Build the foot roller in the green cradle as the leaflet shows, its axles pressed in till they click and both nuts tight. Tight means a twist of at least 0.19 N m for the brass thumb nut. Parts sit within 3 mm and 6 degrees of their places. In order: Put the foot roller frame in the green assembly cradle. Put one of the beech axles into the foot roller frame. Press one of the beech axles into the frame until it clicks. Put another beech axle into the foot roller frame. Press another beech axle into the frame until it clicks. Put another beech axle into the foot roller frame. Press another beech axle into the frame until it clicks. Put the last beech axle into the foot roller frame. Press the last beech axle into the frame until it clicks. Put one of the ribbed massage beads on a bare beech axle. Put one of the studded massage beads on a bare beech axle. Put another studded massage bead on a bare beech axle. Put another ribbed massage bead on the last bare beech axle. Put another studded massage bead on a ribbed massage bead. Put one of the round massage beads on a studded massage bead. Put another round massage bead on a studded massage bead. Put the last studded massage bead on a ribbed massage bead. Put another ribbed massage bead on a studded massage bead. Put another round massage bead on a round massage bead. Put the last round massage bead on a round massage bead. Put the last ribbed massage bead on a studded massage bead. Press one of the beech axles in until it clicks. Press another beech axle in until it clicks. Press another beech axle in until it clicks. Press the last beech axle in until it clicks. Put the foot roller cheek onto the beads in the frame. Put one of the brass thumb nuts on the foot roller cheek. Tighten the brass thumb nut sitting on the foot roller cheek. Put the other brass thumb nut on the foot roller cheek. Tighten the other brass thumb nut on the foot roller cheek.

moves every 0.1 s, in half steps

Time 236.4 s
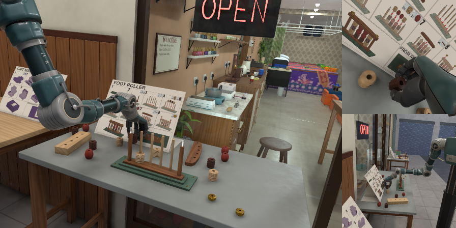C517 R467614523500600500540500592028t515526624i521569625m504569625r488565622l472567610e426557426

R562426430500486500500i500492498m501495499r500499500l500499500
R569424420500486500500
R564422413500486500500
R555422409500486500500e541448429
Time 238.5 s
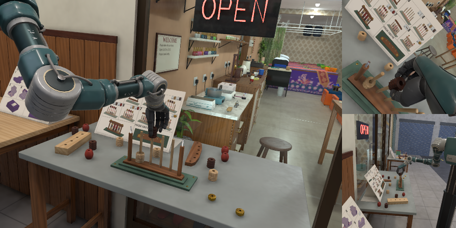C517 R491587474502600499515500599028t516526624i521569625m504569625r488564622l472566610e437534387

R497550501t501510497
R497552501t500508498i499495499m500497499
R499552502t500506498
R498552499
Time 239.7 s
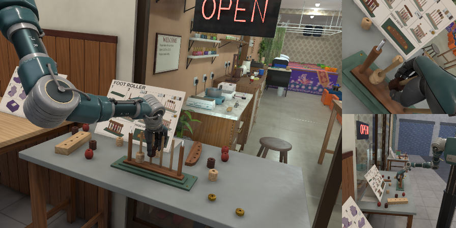C517 R490605474502600500515500599028t516525624i521569625m504568625r488563622l473565610e434540392

R497500501t500499500i500501500m500501500r500501500l500501500
Rt500499500m500501500r500502500l500502500
Rt500499500i500502500m500502500r500503500l500503500
Rt500498500i500503500m500503500r500504500l500504500
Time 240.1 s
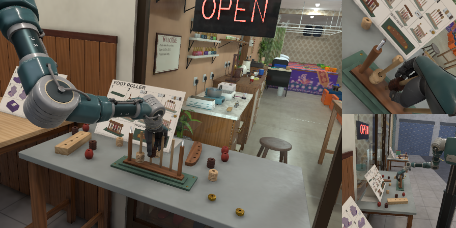C517 R490605474502600499515500599032t516523624i521570626m504570625r488565622l473567610e434540392

Rt500494500i500506500m500506500r500507500l500507500
Rt500489500i500511500m500510500r500512500l500516500
Rt499486500i500513500m500513500r500516500l500518500
Rt499490500r500513500
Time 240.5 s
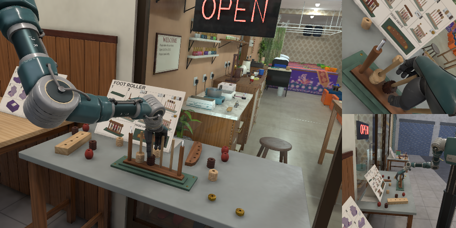C517 R490605474502600499515500599056t516512625i522583626m504583625r488580622l472586610e434540392

Rr500509499
hold
hold
Rr500501500
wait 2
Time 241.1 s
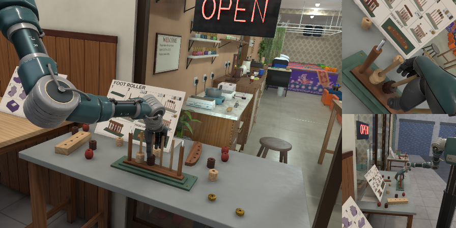C517 R490605474502600499515500599063t515508625i522586626m504586625r488586621l473588610e434540392

R497494501
R497472501
R496444500
R496414500
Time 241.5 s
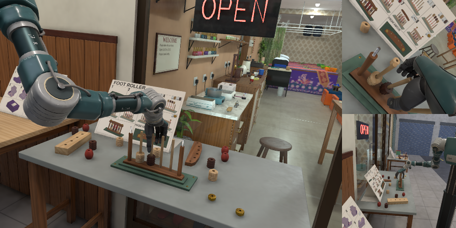C517 R490598474502600500515500599063t515508625i522586626m504586625r488586621l473588610e435539390

R495396502
R495386502e523466484
R487394505e511486496
R454440513e482518505
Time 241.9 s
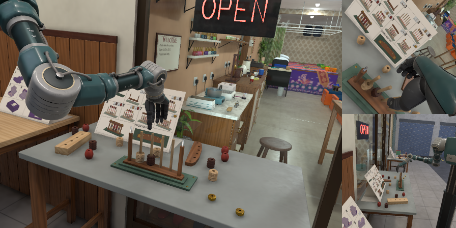C517 R489576474502600500516500599063t515508625i522586626m504586625r488586621l473588610e438533386

R414496523e462532500
R386536530e453530491
R380550533
R384556540501500503500
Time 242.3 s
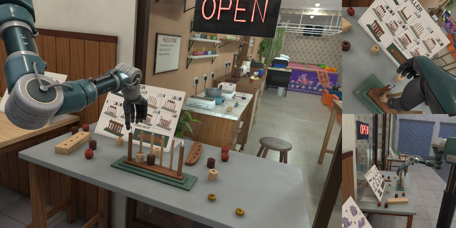C517 R470581480502600499516500599063t515508625i522586626m504586625r488586621l473588610e428539385

R386558548
R390558558e461536526
R392556564e500516524
R399556572501500503500e532504531
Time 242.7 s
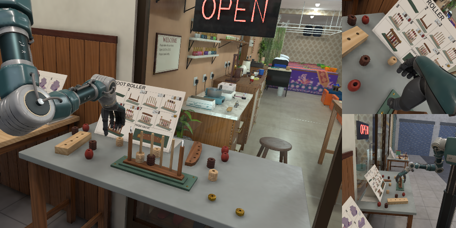C517 R445595493501600499516500599063t515508625i522586626m504586625r488586621l473588610e421546389

R404556576e546508548
R410554581e536518564
R416550577e500534569
R439542557
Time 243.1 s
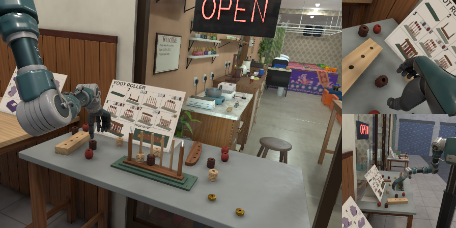C517 R427606509500600500516500599063t515508625i522586626m504586625r488586621l473588610e426550401

R459536534
R482520514
R494508504
hold
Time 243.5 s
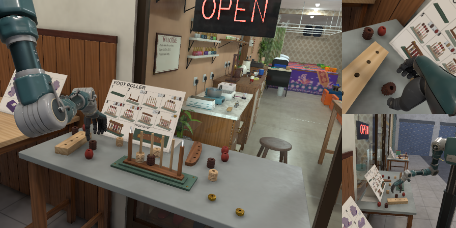C517 R424609512500600500516500599063t515508625i522586626m504586625r488586621l473588610e422554406

hold
R499524497t500502500i499498500m500497500r500497500e513496502
R500548496t500508500i499493500m500492500r500491500l500494500
R500556496t500512500i500489500m500488500r500488500l500491500
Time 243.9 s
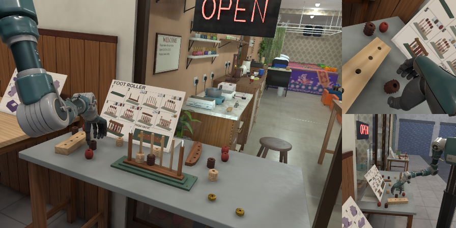C517 R424616512500600500516500599054t515512625i521582626m504581625r488581621l473584610e423554406

R499546497t500511500i500489500m500488500r500488500l500491499
R498526499t500510500i500488500m500489500r500489500l500492499
Rt500508500i500494500m500495500r500495500l500491500
R498500499t500503500i500495500m500496500r500496500l500495500
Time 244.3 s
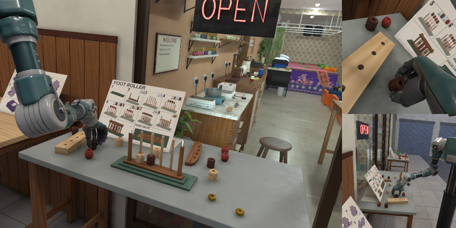C517 R424620512500600500516500599031t515524625i521570626m504569626r488569621l473572609e422555407

Rt500500499m500499500r500498500l500495500
Rt500504499i500495499m500498499r500494500l500493500
Rt501510498i500494499m500497499
Rt501513497i500493498m500497499
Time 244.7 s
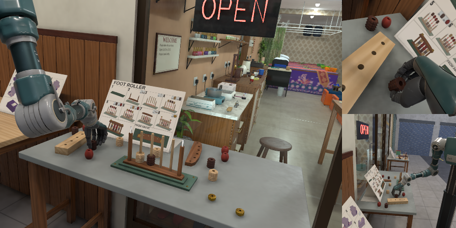C517 R424621511500600500516500599029t515524624i521568626m504568625r488564621l473565609e422555407

hold
Rt501512497i499492498m500495499r500498500l500498500
R498496499
R504476500l500499500
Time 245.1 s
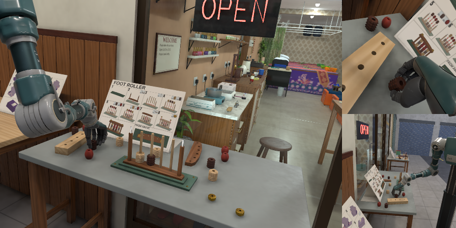C517 R424620511500600500516500599028t515525624i521568626m503568625r488562621l473563609e422555407

R519454498t501511498
R555444497t501510498i500492498
R590448497
R613450496t501509499i500494499m501497499
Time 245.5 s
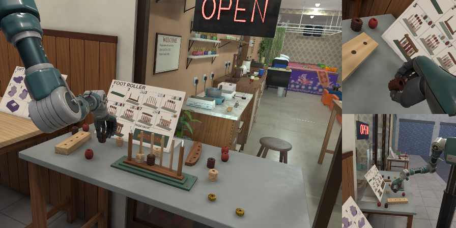C517 R435611511500600500516500599028t515525624i521568625m503567625r488561621l473563609e431549406

R618450494t500507499
R617450496t500507499i500495499m501498499
R617450496t500505499i500496499
R617452496t500504499i500497499
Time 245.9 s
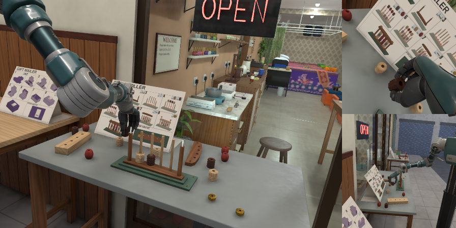C517 R463600510500600500516500599029t515524625i521568626m504567625r488561621l473563609e448537406

R618452494t501503499
R614450488i499498500m500499500
R611448476t501506499i499497500e534454503
R602448453t501510498i499495499m500498499e502490487
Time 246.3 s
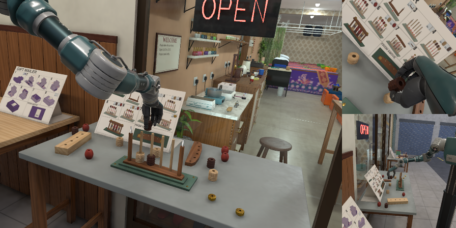C517 R488590506500600500516500599029t515523624i521568626m504568626r488561621l473563609e459524407

R587450429t501510498m500497499e483508472
R560456402t500508498e465518452
R539462386t500507499e452526444
R520468379e440536445
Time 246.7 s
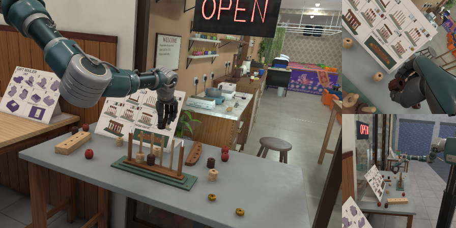C517 R499581485500600500516500599029t515524624i521568626m504567625r488561621l473563609e452527397

R512474386t501508499e446524450
R506490414
R503502448t501507499
R500506478498500499500t500506499i500496499
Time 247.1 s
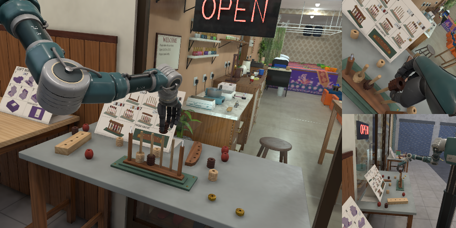C517 R501579469500600500516500599029t515524624i521568626m504567625r488561621l473563609e443530388

Rt500505499m500498500
Ri500497499
Rt500504499
Rm500499499
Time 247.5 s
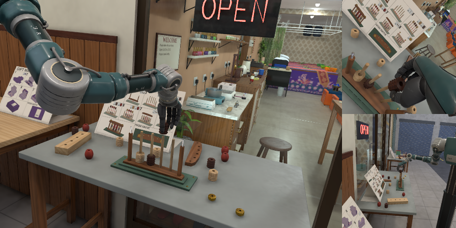C517 R501579469500600500516500599029t515523624i521568625m504567626r488561621l473563609e442530387

hold
R496500503t500507499m500498499
Rt501510498i500495499
Rt501512498i500494499m500497500
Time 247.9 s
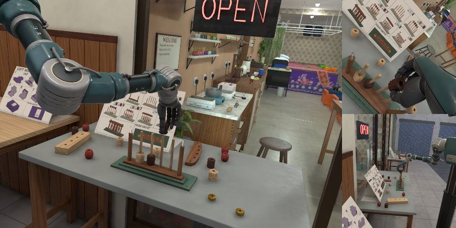C517 R501579469500600500516500599029t515524624i521568625m504568625r488561621l473563609e442530387

Rm500497499
Rt501510498i499493499m500496499
Rt500507499i499493499
R496504503t500505499i499495499m501497499
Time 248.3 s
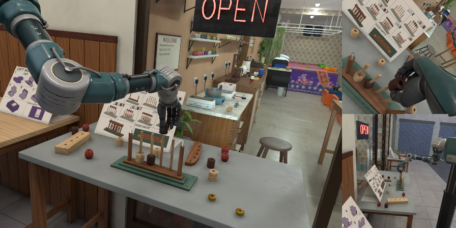C517 R501579469500600500516500599028t515525624i521568626m503568625r488561621l473563609e442530387

R496512503504500497500t500504499i500496499m501498499
R496518503t500503499i500497499
R497522501i500498499
R497528501m500499500
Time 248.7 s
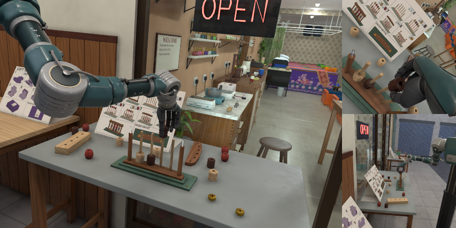C517 R501583470501600502516498599030t515523624i521568625m504567625r488561621l473563609e441532388

R497538501t501508499i500496499m500498500
R497548501t501512498i500494499m500497499
R498552499499500497500t501512498i500493499m500496499
R498552499t501510498
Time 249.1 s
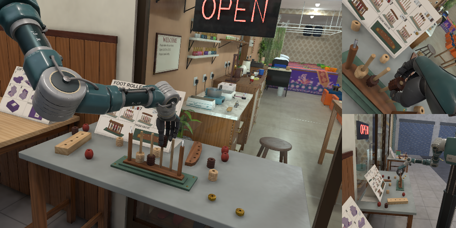C517 R501593469502600501515498599028t515525624i522568626m504568626r488561621l473563609e439535390

R497552501t501508499i499494499
R499552502t500505499i499495499m500497499
R499548502t500504499
R500534500t500503499i500496499m500498499
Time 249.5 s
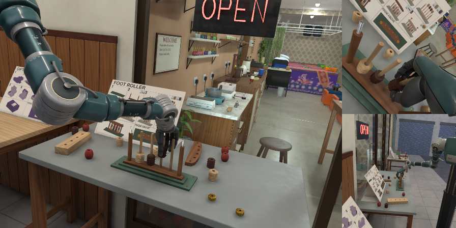C517 R501604470502600501515498599029t515523624i521568626m504567625r488561621l473563609e438539394

Ri500497499
R497500501t500503500
Rt501506499
Rt501509499i499496500
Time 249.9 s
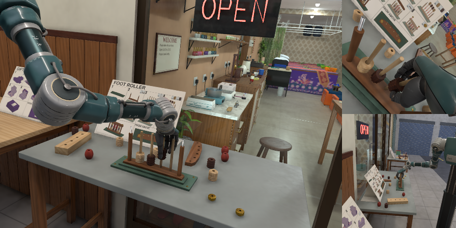C517 R501605470502600501515498599029t515523625i521567625m504567625r488561621l473563609e438539394

Ri499496499
Rt501507499
Rt500505499i500496499
Rt500504499
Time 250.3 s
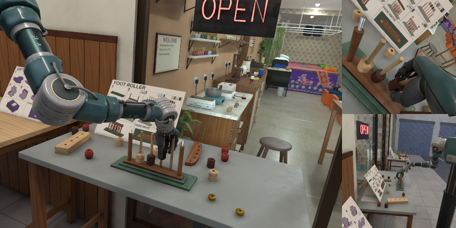C517 R501605470502600501515498599029t515524625i521568626m504568625r488561621l473563609e438539394

Rt500503499i500497499
R497500501t500502500i500499500m500499500
Rt500501500i500501500m500501500
Rt500499500r500501500l500501500
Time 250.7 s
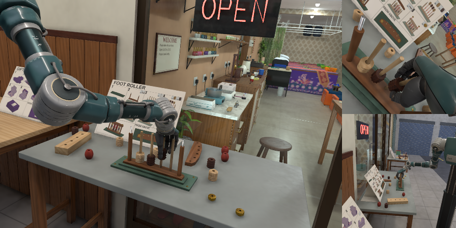C517 R501605470502600501515498599031t515523625i521569626m504568625r488561621l473563609e438539394

Rt500499500i500502500m500502500r500502500l500502500
Rt500498500i500502500m500503500r500503500l500503500
Rt500496500i500504500m500504500r500505500l500505500
Rt500492500i500509500m500509500r500511500l500515500
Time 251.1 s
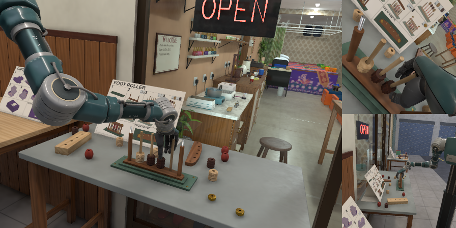C517 R501605470502600501515498599037t515520625i521572626m504572625r488566621l473568609e438539394

Rt500488500i500513500m500513500r500517500l499520500
Rt500489500i500512500m500512500l500517500
Rr500512500
Rt500497500r500507500
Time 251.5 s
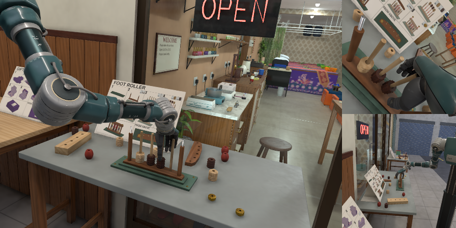C517 R501605470502600501515498599062t515508625i521585626m503585625r488583622l472588610e438539394

Rl500501500
hold
hold
hold
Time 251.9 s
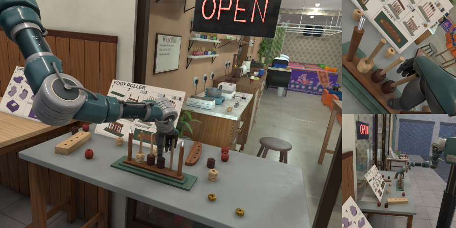C517 R501605470502600501515498599063t515508625i521585626m503585625r487586622l472588609e438539394

R497498501
R497480501
R496454500
R496424500
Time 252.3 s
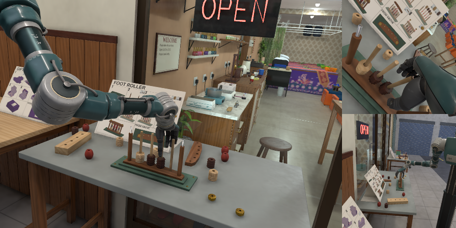C517 R501601470502600501515498599063t515508625i521585626m503585625r487586622l472588610e438538393

R495404502
R496392503
R494392504e517472488
R475420524501502503500e502504510
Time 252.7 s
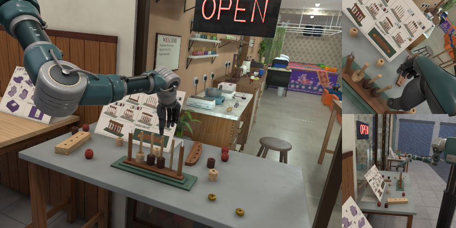C517 R501580470503600501516498599063t515508625i521585626m503585625r487586622l472588610e441531387

R451460552501506503500e493526523
R430500577499510502500e491536533
R421520591499512502500e490538540
R417530595499512502500e486544549
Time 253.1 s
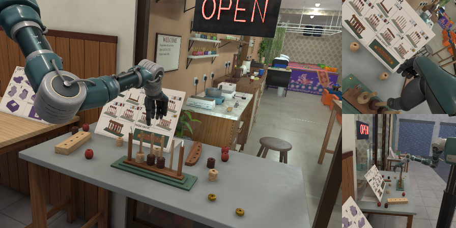C517 R489577483501600501522499598063t515508625i521585626m503585625r487586622l472588610e439538393

R415534595500512500500e489538550
R415534595500512500500e489538555
R416534593500512500500e482544565
R418534594499512502500e471550575
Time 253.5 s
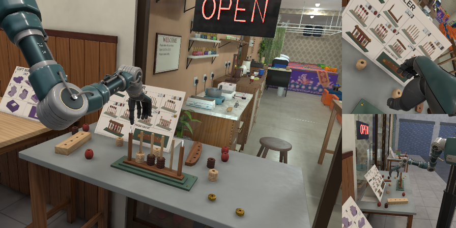C517 R470585505501600500531500595063t515508625i521585626m503585625r487586622l472588610e436546404

R417534595501512503500
R418536594501512503500
R419538590500512500500
R439554566500510500500
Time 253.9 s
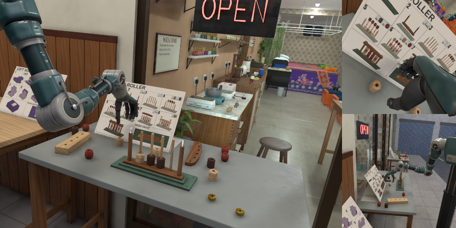C517 R453593525500600500539500592063t515508625i521585626m503585625r488586622l472588610e427556421

R468578535
R491584509
R499570497
R500542496
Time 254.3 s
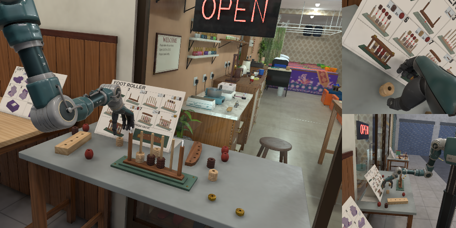C517 R451608528499600500540501592063t515508625i521585626m503585625r488586622l472588610e421559425

R499516497
hold
R499498497
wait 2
R499498497
R502498496
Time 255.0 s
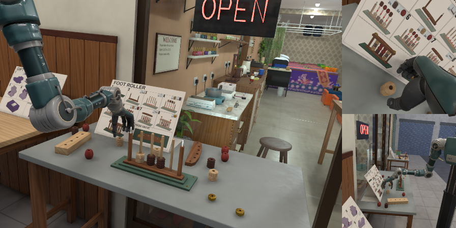C517 R451609527500600500540500592063t515508625i521585626m503585625r488586622l472588610e421559425

hold
hold
hold
R495524497t500503500i500498500m501496500r500496500l500499500
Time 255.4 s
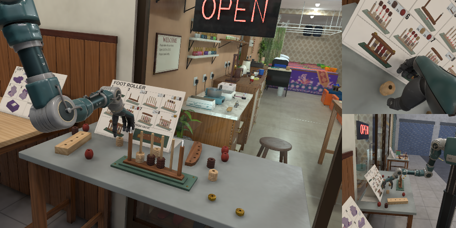C517 R451609527500600500540500592063t515508625i521585626m503585625r488586622l472588610e421559425

R493548497t500508500i500492500m501490500r500490500l500493500
R494556495t500511500i500490500m500488500r500488500l500490500
R496546498t500510500i500489500m500488500r500488500l500490499
R498528499t500510500i500488500m500495500r500495500l500491499
